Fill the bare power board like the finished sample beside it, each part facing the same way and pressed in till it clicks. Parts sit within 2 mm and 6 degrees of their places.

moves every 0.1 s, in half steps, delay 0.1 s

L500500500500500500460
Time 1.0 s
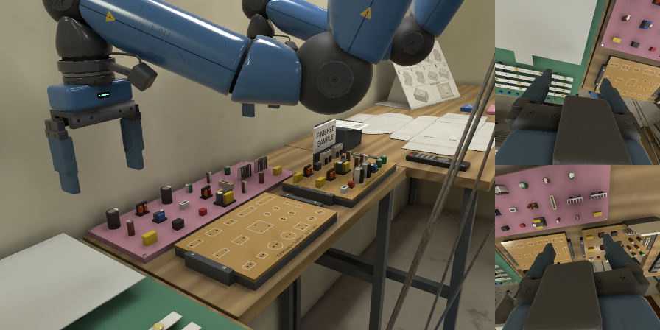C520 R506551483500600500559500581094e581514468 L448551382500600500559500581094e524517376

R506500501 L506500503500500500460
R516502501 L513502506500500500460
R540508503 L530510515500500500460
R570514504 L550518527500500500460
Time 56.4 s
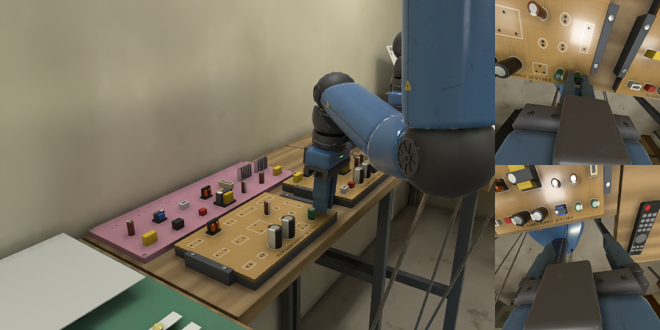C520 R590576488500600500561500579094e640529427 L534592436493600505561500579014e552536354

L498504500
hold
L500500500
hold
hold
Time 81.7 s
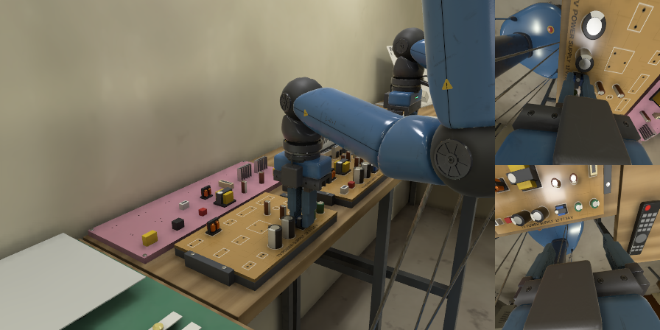C520 R590576488500600500561500579094e640529427 L522592423500600500421500561017e560535352

hold
hold
hold
L500496500
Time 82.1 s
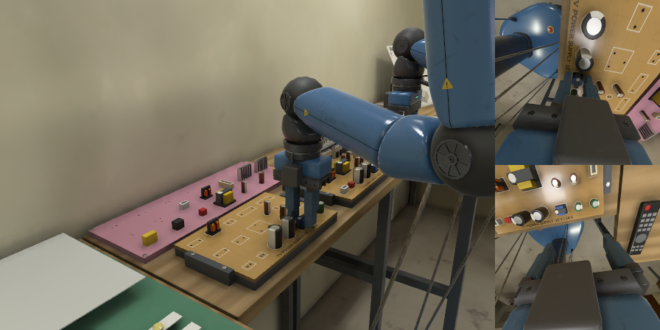C520 R590576488500600500561500579094e640529427 L522592423500600500421500561025e560535352

L500486500
L498474500
L489462506
L473456514
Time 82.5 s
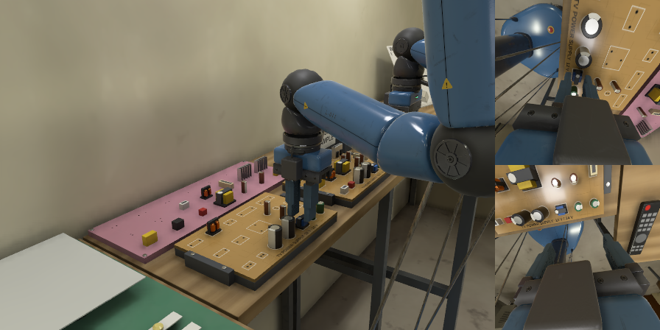C520 R590576488500600500561500579094e640529427 L521586423500600500421500561025e559536354

L442468529
L412484542
L394494551
L388500554
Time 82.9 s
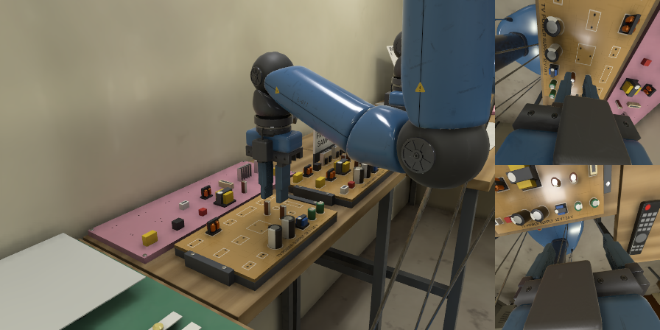C520 R590576488500600500561500579094e640529427 L503582432500600500421500561025e551538370

L386500554
L386500554
L388500554
L391504555
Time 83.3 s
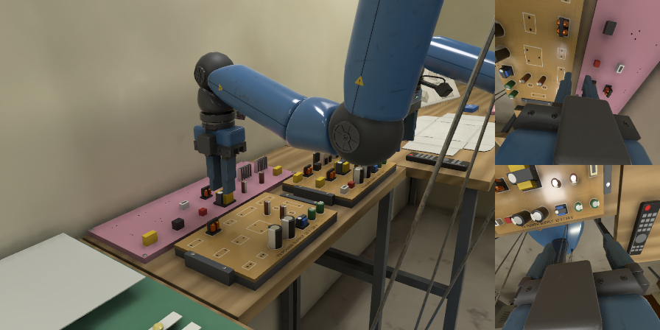C520 R590576488500600500561500579094e640529427 L478582444500600499421501561025e533536388

L407516545
L429530535
L460534520
L488528508
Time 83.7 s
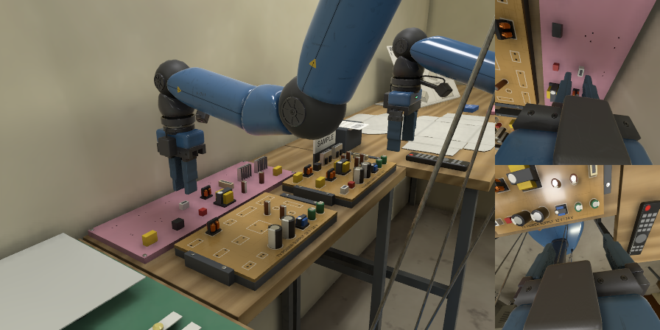C520 R590576489500600500561500579094e640529427 L461587452500600499421501561025e521530398

L502516502
L502504500
hold
hold
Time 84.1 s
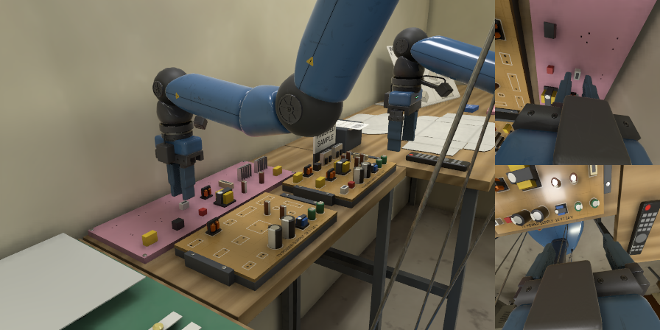C520 R590576488500600500561500579094e640529427 L461589452500600500421500561025e521530398

L500512500
L500522500
L502524500
L502522500
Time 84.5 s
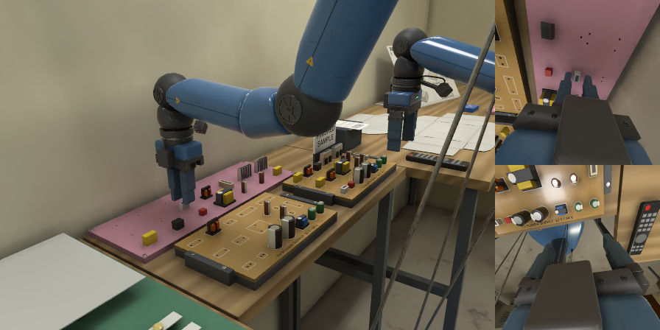C520 R590576488500600500561500579094e640529427 L461593452500600500421500561025e521530398

L500514500
L500506500
L500502500
hold
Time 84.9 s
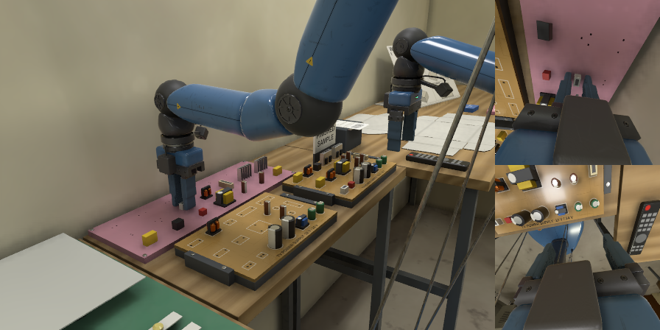C520 R590576488500600500561500579094e640529427 L461595452500600500421500561025e521530399

L500500498500500500484
hold
L500500500
hold
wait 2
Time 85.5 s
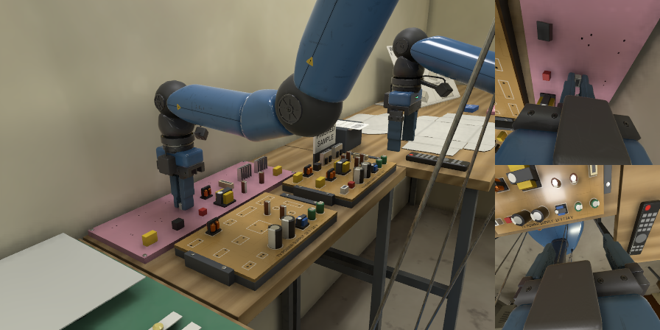C520 R590576488500600500561500579094e640529427 L461595452500600500421500561011e521530398

hold
L500500500500500500497
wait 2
L500484500
L500468498500500500495
L506452489
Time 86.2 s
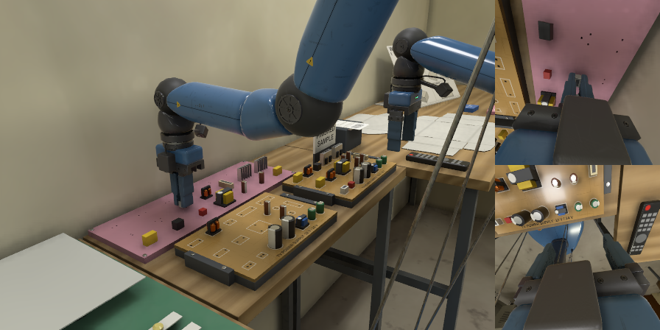C520 R590576488500600500561500579094e640529427 L461592452500600500421500561011e521530398

L514444474
L532448444
L548460417
L559480400
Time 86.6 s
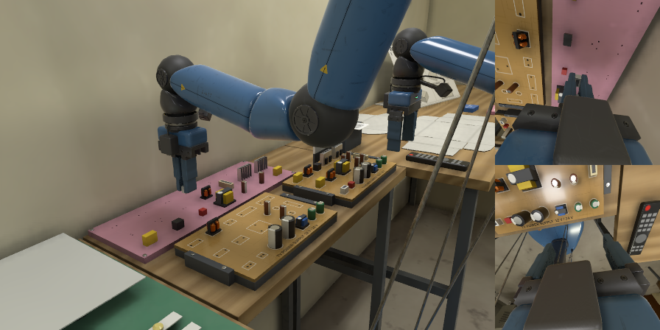C520 R590576489500600500561500579094e640529427 L468581440499600500421499561011e529535390

L562494395
L562500393
L562502395
L562502395
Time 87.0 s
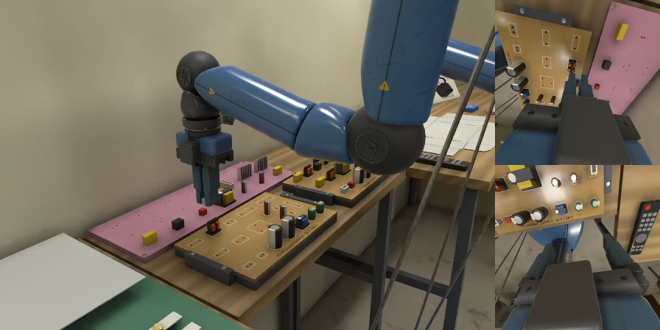C520 R590576488500600500561500579094e640529427 L482580417500600500421499561011e547538374

L562502395
L559506400
L551514411
L535528439
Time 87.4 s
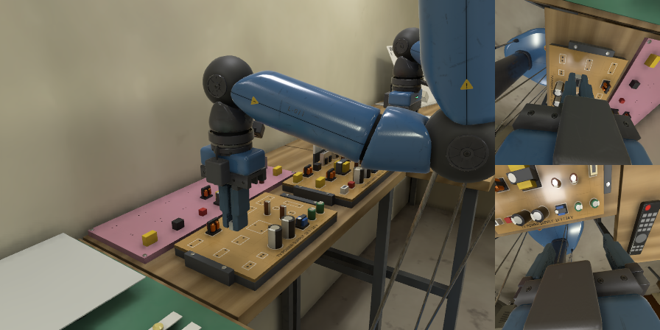C520 R590576488500600500561500579094e640529427 L494581395500600500421500561011e568536366

L517540470
L506542489
L501536496
L500522500
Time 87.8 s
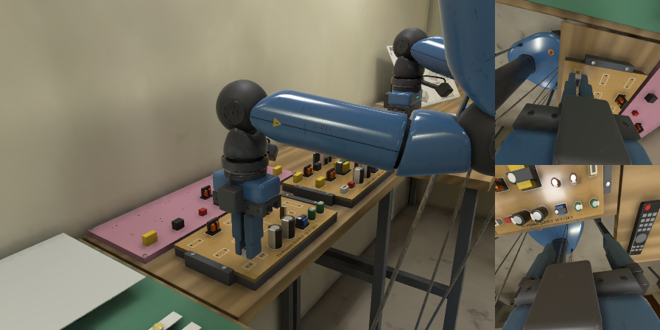C520 R590576488500600500561500579094e640529427 L497590391500600500421500561011e572535365

L500510500
L500504500
L500504500
L500504500
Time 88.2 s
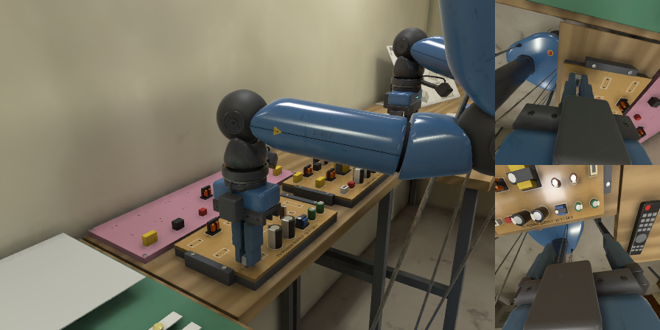C520 R590576488500600500561500579094e640529427 L497592391500600500421500561011e572535365

L500504500
hold
hold
hold
L500508500
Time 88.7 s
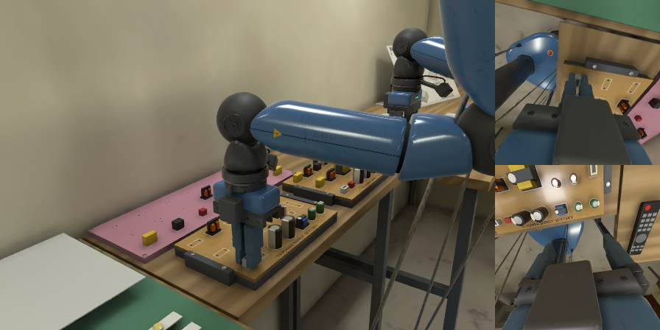C520 R590576488500600500561500579094e640529427 L497592391500600500421500561011e572535365

L500516500
L500518500
L500520500
hold
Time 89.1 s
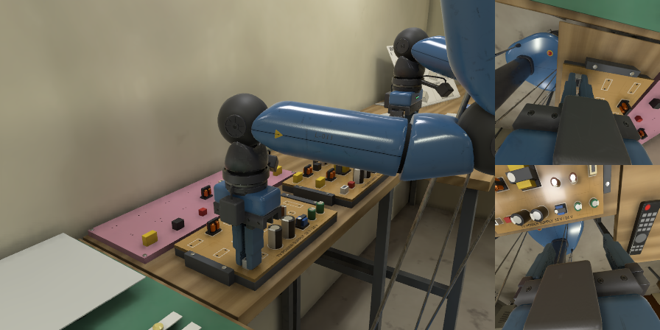C520 R591576488500600500561500579094e640529427 L497593391499600500421500561011e572535365

hold
hold
L500514500
L500508500
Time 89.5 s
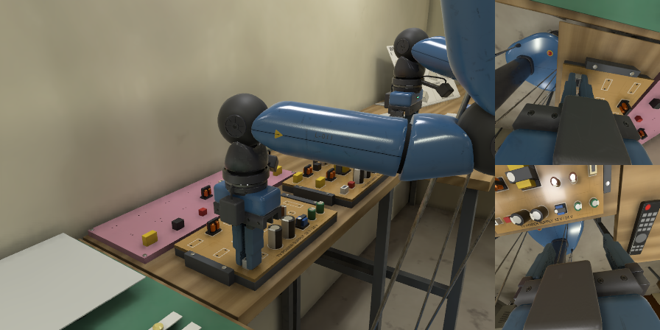C520 R591576488500600500561500579094e640529427 L497593391499600500421500561011e572535365

L500502500
L500498500500500498510
L500498500500500500508
hold
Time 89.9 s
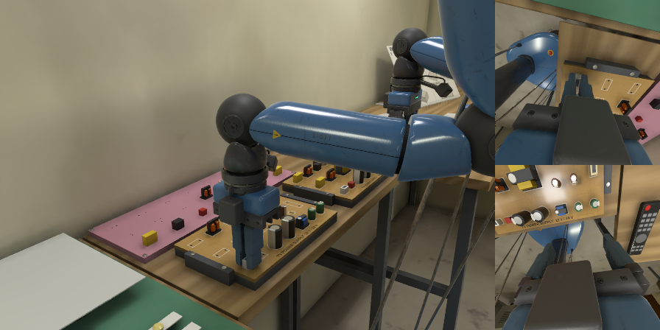C520 R590576488500600500561500579094e640529427 L497593391500600500421500561011e572535365

hold
L500496500500500500509
L500486500
L498474502
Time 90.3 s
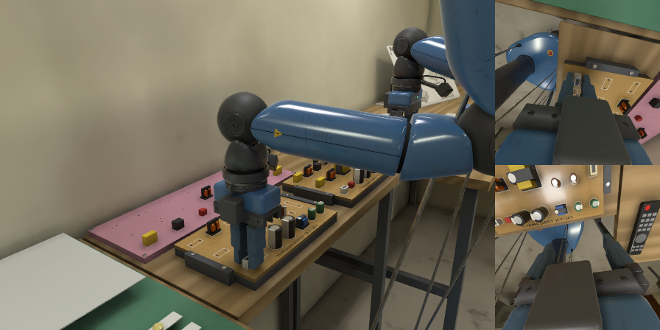C520 R590576488500600500561500579094e640529427 L497591391500600500421500561019e572535365

L496466512
L491464527
L482476560
L469490590
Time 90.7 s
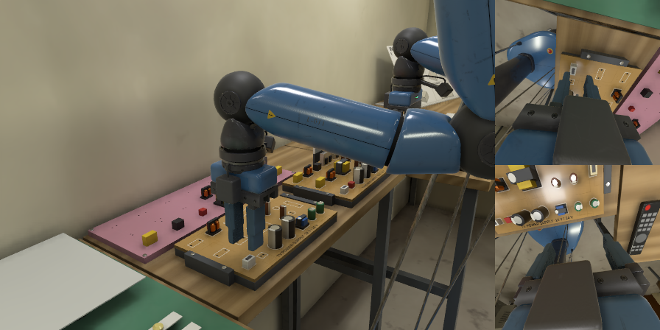C520 R590576488500600500561500579094e640529427 L494584398500600499421500561029e566536365

L464498608
L462500615
L462500617
L462500615
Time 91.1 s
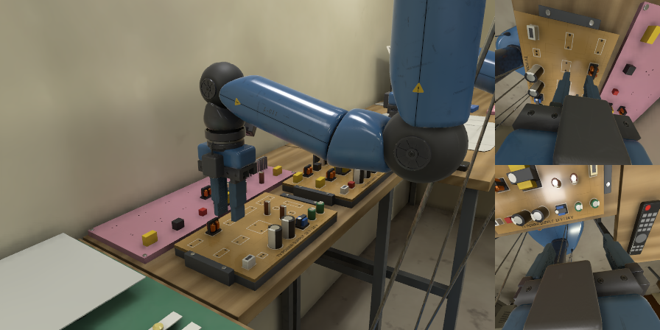C520 R590576488500600500561500579094e640529427 L486584423500600499421501561029e548538374

L461498615
L460498617
L460500617
L463502611
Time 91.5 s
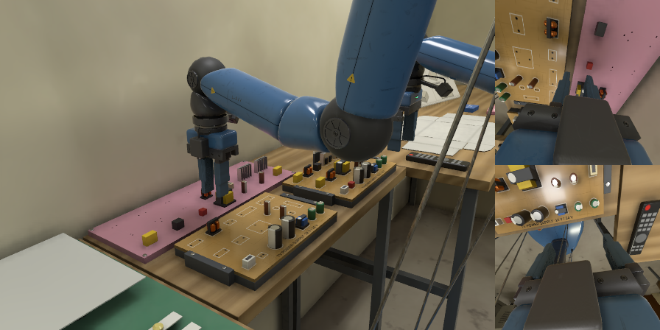C520 R590576488500600500561500579094e640529427 L478584449500600499421501561029e532535392

L468502594
L476506573
L485512540
L496516513
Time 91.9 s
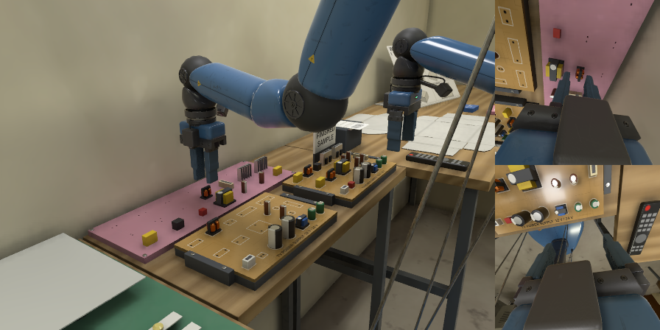C520 R590576489500600500561500579094e640529427 L472586465500600499421501561029e523529404

hold
hold
hold
hold
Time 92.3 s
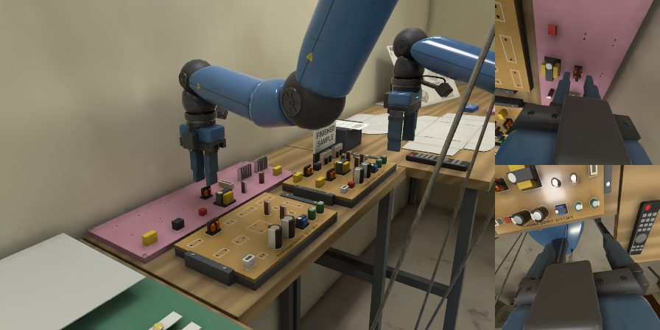C520 R590576488500600500561500579094e640529427 L472587465500600499421500561029e523529404

L500516500
L500528500
L500530500
L498528500
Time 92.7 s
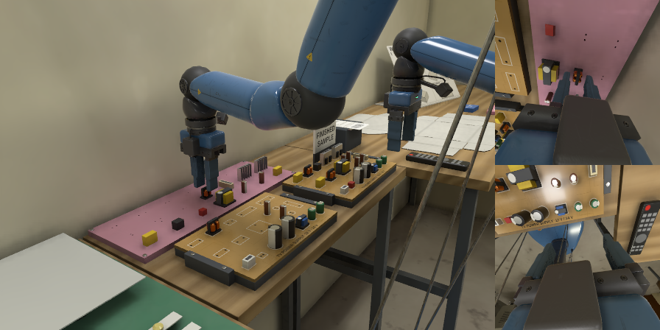C520 R590576488500600500561500579094e640529427 L472592466500600499421500561029e523529404

L500518500
L500508500
hold
hold
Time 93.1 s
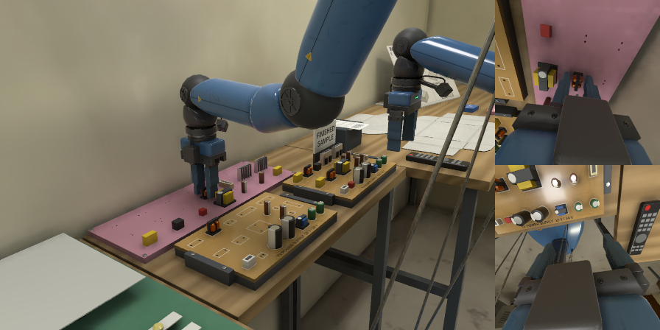C520 R590576488500600500561500579094e640529427 L472595466500600499421500561029e523529404

L500498500502500500485
hold
hold
hold
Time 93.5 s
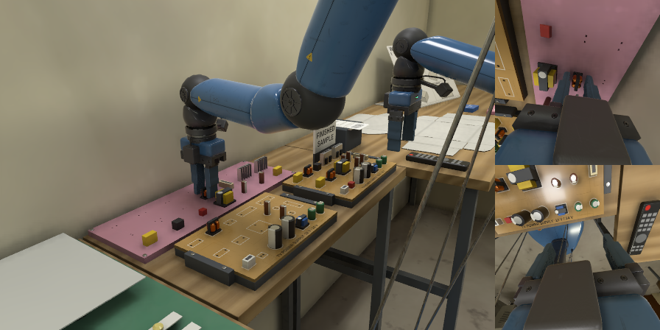C520 R590576488500600500561500579094e640529427 L472594466500600500421500561018e523529404

hold
L500500500500500500495
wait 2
L500486500
L500470498500500500490
L506452489
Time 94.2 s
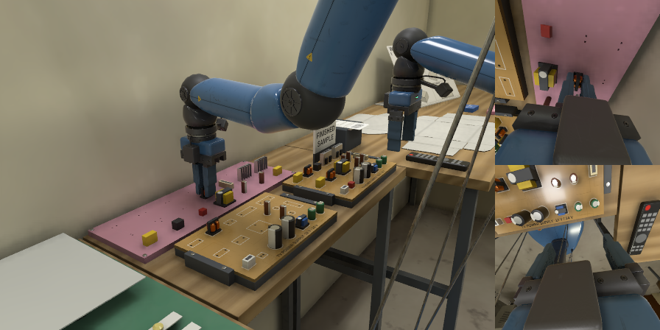C520 R590576488500600500561500579094e640529427 L472592466500600500421500561017e523529404

L511442471
L522448439
L536460409
L543478390
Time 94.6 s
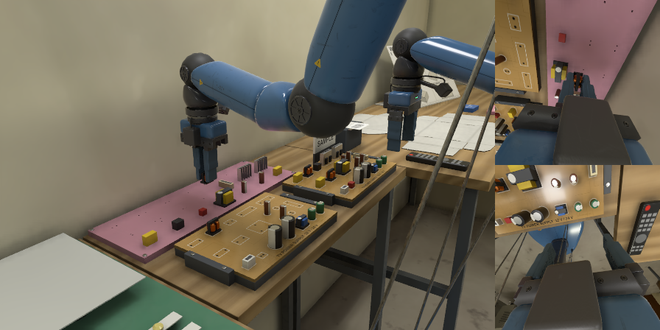C520 R590576489500600500561500579094e640529427 L476581456500600501421499561017e530534394

L544494384
L544500382
L546502384
L543508390
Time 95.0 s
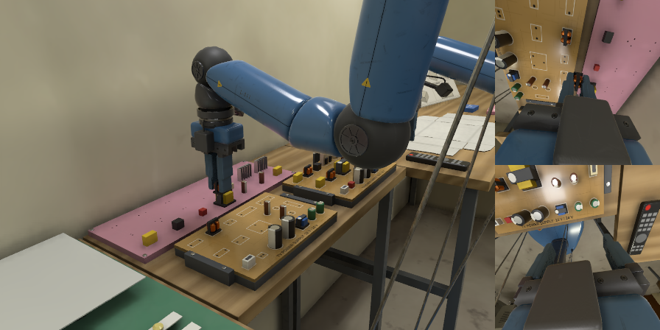C520 R590576488500600500561500579094e640529427 L485579430500600501421499561017e546538376

L539514401
L525528433
L512540465498500500500
L504542487
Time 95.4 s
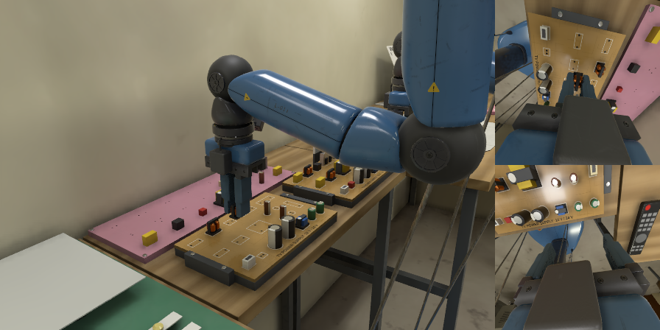C520 R590576488500600500561500579094e640529427 L493584412500600501421500561017e558538367

L500536498
L500522500
L500510500
L500504500
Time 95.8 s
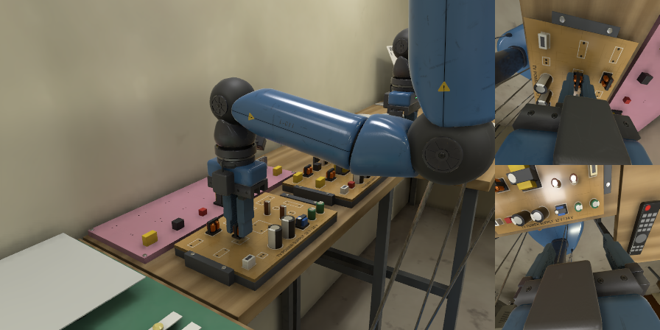C520 R590576488500600500561500579094e640529427 L493590411500600500421500561017e559537366

L500504500
L500504500
L500504500
hold
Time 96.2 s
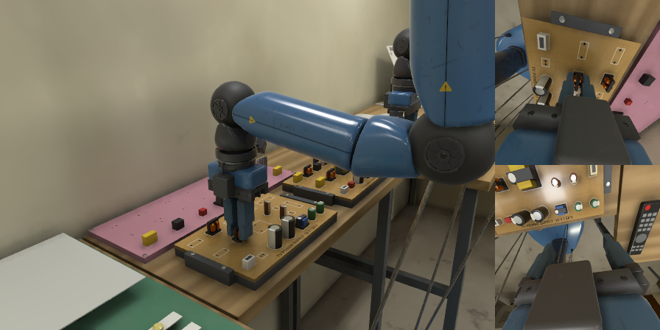C520 R590576488500600500561500579094e640529427 L493591411500600500421500561017e559537366

hold
hold
L500506500
L500514500
L500520500
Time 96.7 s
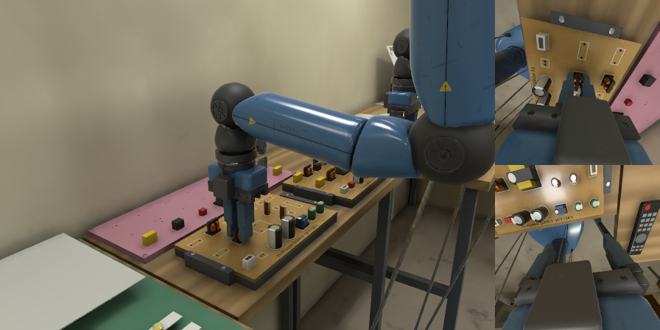C520 R590576488500600500561500579094e640529427 L493592411500600500421500561017e559537366

L500522500
L500522500
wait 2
L500514500
L500508500
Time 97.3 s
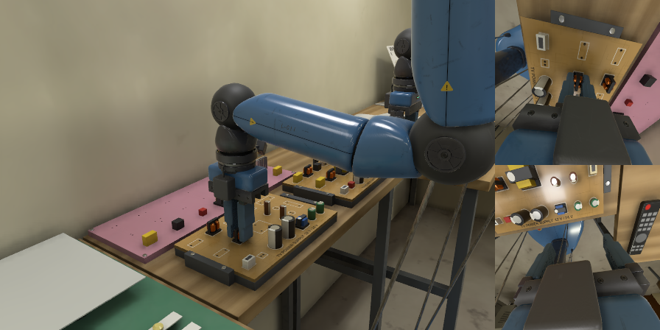C520 R591576488500600500561500579094e640529427 L493592411500600500421500561017e558538367

L500502500
L500498500500500500510
L500498500500500500508
hold
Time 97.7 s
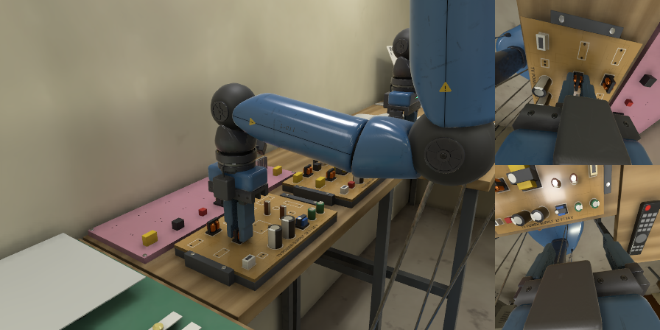C520 R590576488500600500561500579094e640529427 L493592411500600500421500561021e559538366

hold
L500496500500500500524
L500486500
L500476500
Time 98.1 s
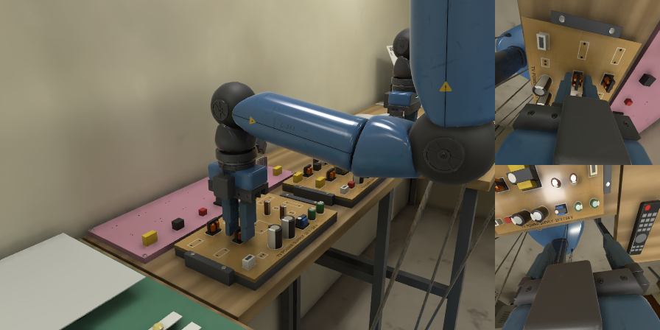C520 R590576488500600500561500579094e640529427 L493590411500600500421500561025e559538366

L500470502
L499470508
L495482532
L490494561
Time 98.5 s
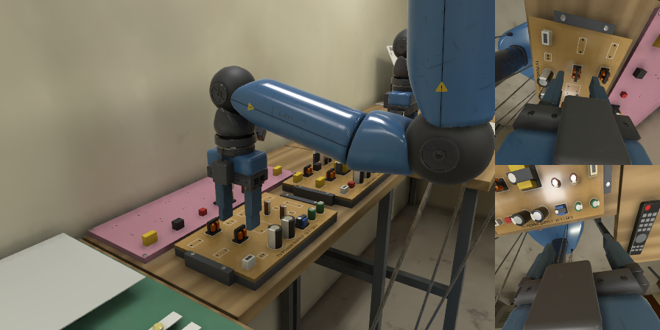C520 R590576488500600500561500579094e640529427 L492585415500600500421500561051e556538368

L487500587
L484500607
L483500615
L485500615
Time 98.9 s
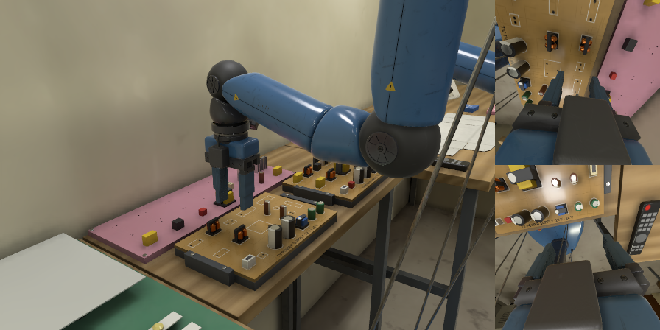C520 R590576488500600500561500579094e640529427 L489585437500600500421500561051e543538379

L485500615
L483498615
L483498615
L483500613
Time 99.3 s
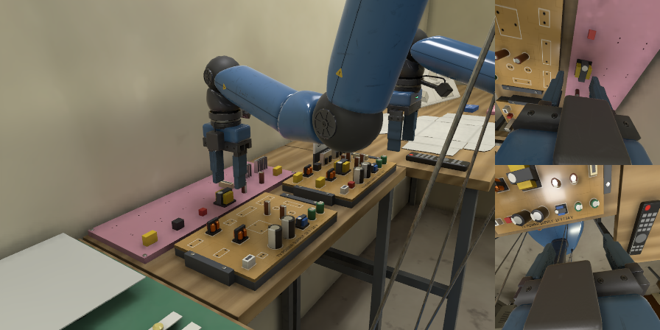C520 R590576488500600500561500579094e640529427 L486585463500600499421500561051e531533398

L484506595
L488512573
L493518541
L498522512
